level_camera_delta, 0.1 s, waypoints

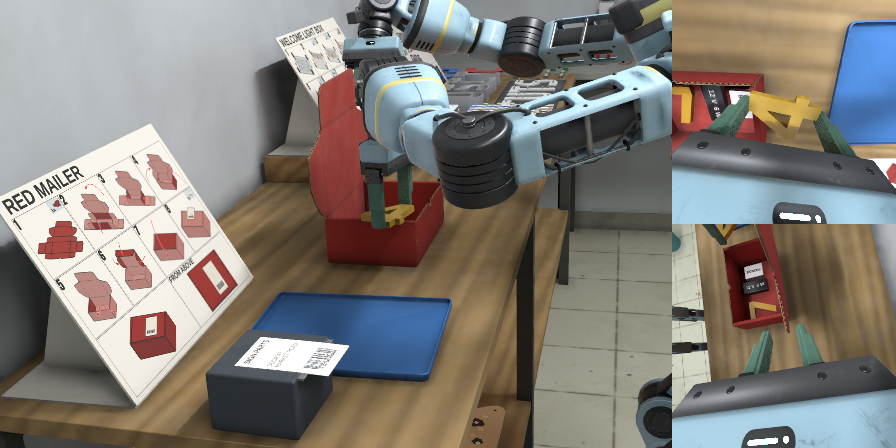R 43 315 1718, -15 82 -56, -96 1 28, 34. L 62 429 1345, 1 100 0, -48 0 -88, 89. Base. Camera 541, -2 31 95, 100 6 0

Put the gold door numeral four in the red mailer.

R500500500501500500500 L505494550501466500485 B500500500
